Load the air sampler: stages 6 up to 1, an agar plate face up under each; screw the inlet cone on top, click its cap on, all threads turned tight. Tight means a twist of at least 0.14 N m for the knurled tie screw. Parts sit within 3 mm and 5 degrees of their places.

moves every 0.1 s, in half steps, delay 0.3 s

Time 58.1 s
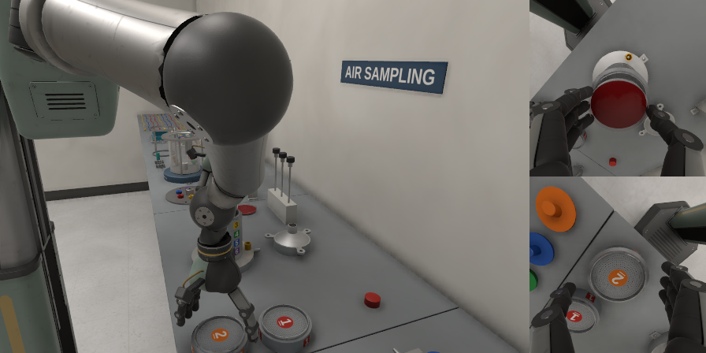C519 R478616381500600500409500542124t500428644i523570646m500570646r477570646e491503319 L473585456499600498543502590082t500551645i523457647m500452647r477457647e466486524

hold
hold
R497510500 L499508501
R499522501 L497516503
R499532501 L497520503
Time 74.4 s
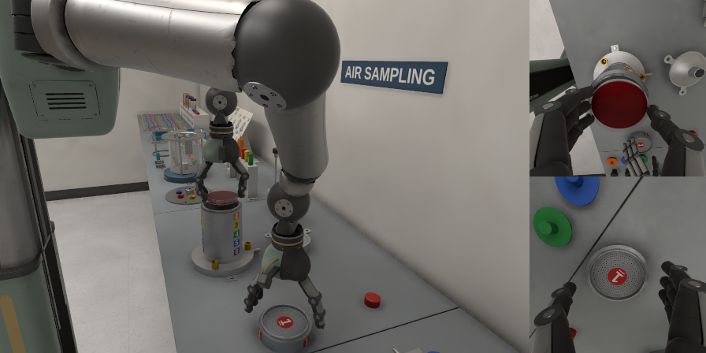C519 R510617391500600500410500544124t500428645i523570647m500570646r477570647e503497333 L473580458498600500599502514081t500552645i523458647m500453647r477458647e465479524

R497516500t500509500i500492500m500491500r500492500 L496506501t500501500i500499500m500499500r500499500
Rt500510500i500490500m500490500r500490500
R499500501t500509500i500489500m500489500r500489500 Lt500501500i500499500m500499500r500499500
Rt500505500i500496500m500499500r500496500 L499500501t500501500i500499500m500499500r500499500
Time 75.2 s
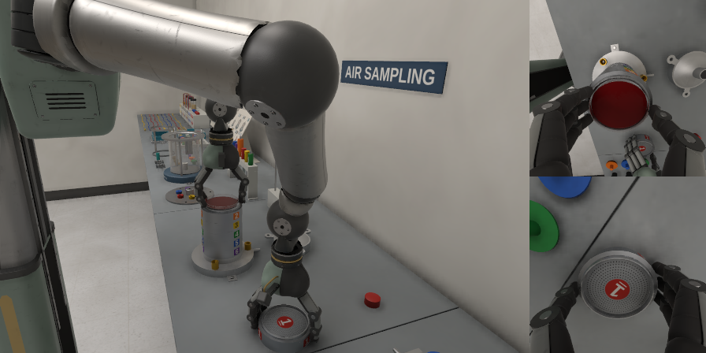C519 R510625391500600500410500544105t500438645i523557647m500561646r477557647e503502336 L473584458498600500599502514086t500554645i523457647m500451647r477456647e466482524

Rt500524502i500489501m500486501r500488501 Lt500501500m500498500
Rt500525501i500487501m500483501r500486501 Lt500498500
R497496500i500487500r500486500 L496496501t500492500i500501500m500501500r500501500
R497484500 L496486501t500489500i500505500m500504500r500505500
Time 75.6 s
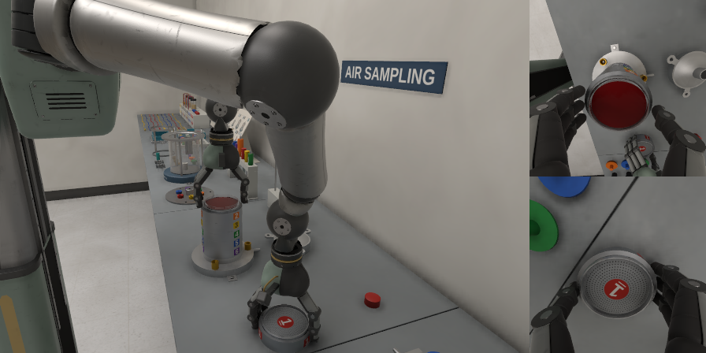C519 R510625391500600500410500544103t500438646i523554647m500558646r477554647e503502336 L473584458498600500599502514099t500560645i523445647m500443647r477444647e466482524

R499466501m500483501 L499472504t500488500i500508500m500508500r500509500
R496440507 L503458514501492499500i500510500m500510500r500511500e492448506
R489420514 L509448531501480499500i500511500m500511500r500511500e482436516
R476416536 L520458556500464500500t500496500i500511500m500512500r500511500e468460547
R465422558 L532472582500450500500t500496500i500511500m500512500r500512500
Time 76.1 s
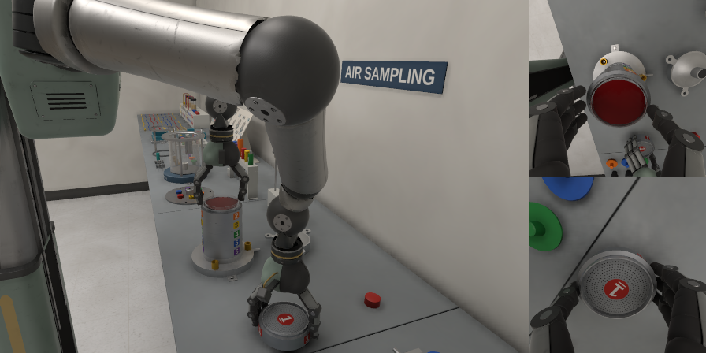C519 R510622391500600500410500544102t500438645i523553647m500558646r477553647e503501334 L473581458498600500599502514086t500550645i523448647m500447647r477448647e465480524

R461428571e529472551 L539480594500442500500t500494500i500511500m500512500r500512500
R458432571e532466556 L538482593500442500500t500493500i500512500m500512500r500512500
R458432568 L538482590501442499500t500492500i500505500m500505500r500505500e459480544
R457430567 L536478589503442500500t500490500i500505500m500505500r500505500e462468533
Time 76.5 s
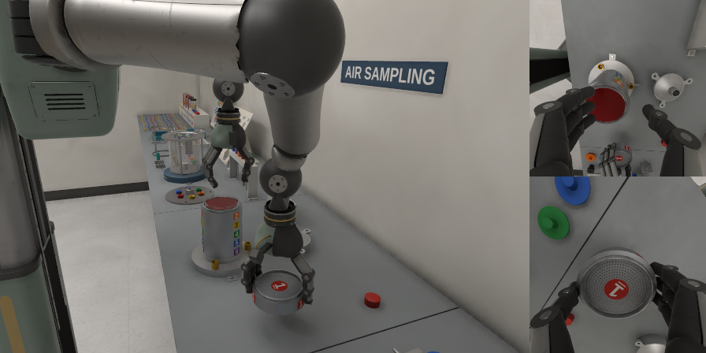C519 R506605397500600501410500544102t500438645i523553647m500558647r477553647e504494335 L478572469499600500592501539067t500545645i523460647m500460647r477461647e459471533

R456432566 L536478586503444500500t500489500i500504500m500504500e464480534
R457432567t500523501i500489500m500484501r500488500 L536480589501444499500t500498499i500504499m500503499e465494533
R457436573501500501500e514444586 L536480592501442499500t500495499i500506499m500505499r500504499
R453446577e510444593 L536482592501442499500t500497500i500501500m500501500r500501500
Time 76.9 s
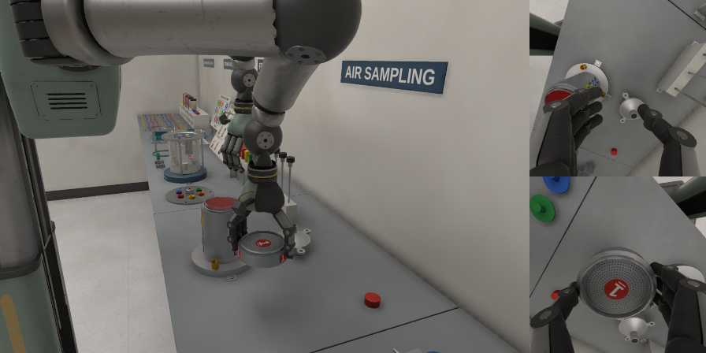C519 R497590413500600500410500544102t500438645i523553647m500558647r477553647e511486349 L487568489499600499566501575050t500537645i523470647m500470647r477471647e449467545

R449464581e505468603 L539484591501442499500t500498500r500501500
R447484585e501486610 L538488590503444500500t500495499i500502500m500502500r500502500
R446494587e491476617 L539492589503442500500t500498500i500499500m500499500r500499500
R447498585m500485501e484480613 L539496589501442499500
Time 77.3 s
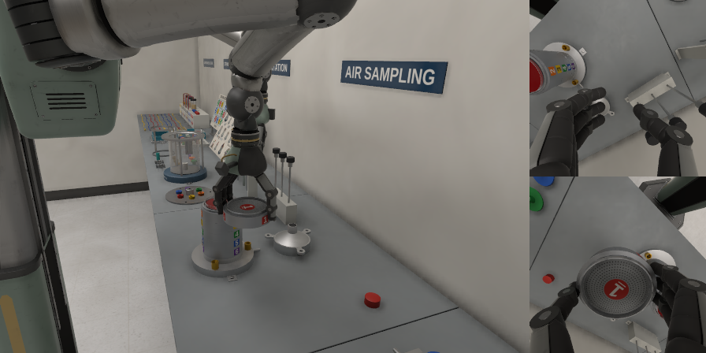C519 R488577428500600500410500544102t500438645i523553647m500558647r477553647e514475368 L496564509499600499527501596039t500531645i523475646m500474646r477475646e442466552

R453504574t500522502e484500591 L536500589501444499500m500499500
R458506563e484510574 L535502587503444500500e515506490
R472504540 L531504572503452500500e521504484
R486502517 L526504553501462499500e520506486
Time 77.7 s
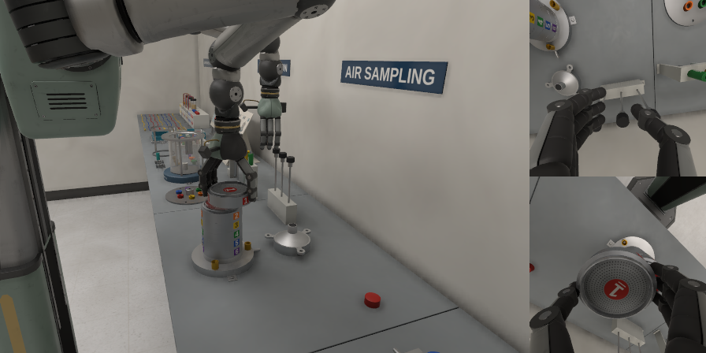C519 R476575447500600499410500544102t500438645i523553647m500558647r477553647e512471393 L505562530500600499483501599037t500529645i523474647m500474646r477474647e439467554

R494500503 L513512527501478499500e514512491
L506512506e510514496
L499508499
hold
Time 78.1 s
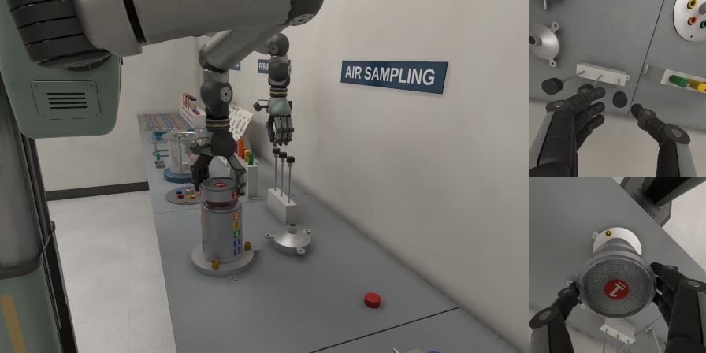C519 R470577457500600499410500544102t500438645i523553647m500558647r477553647e510472405 L512564547499600499448500586037t500529645i523473647m500473646r477473647e442469552

hold
hold
hold
hold
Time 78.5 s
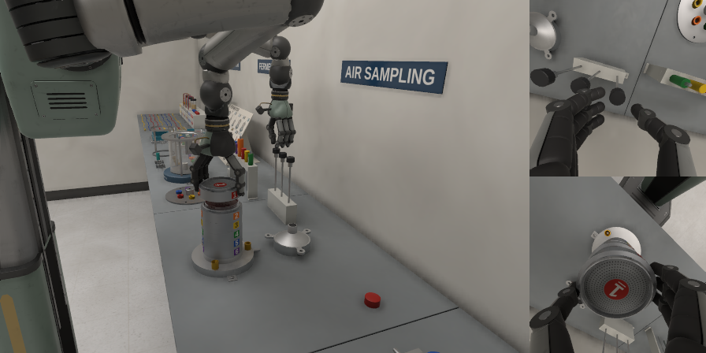C519 R470577458500600500410500544102t500438645i523553647m500558647r477553647e510472405 L513566548500600500446500584037t500529645i523473647m500473646r477473647e442470553

R499498496 L499496493
R500498494 L499496493
hold
hold
hold
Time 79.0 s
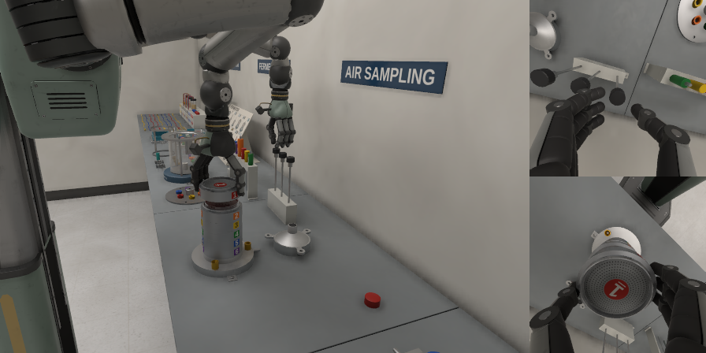C519 R470577458500600500410500544102t500438645i523553647m500558647r477553647e510472405 L513566548500600500446500584037t500529645i523473647m500473646r477473647e442470553

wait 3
R500510494
R501522493
R503528494
R501528496t500516502i500492501m500489501r500492501
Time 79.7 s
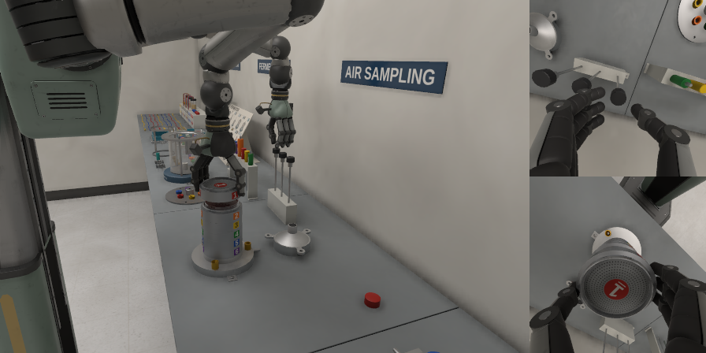C519 R470577457500600500410500544102t500438645i523553647m500558647r477553647e510472405 L513566548500600500446500584037t500529645i523473647m500473646r477473647e442470552

R499520496t500505501i500497500m500496500r500497500
R497510497t500499500i500501500m500501500r500501500
hold
Ri500501500m500501500r500501500
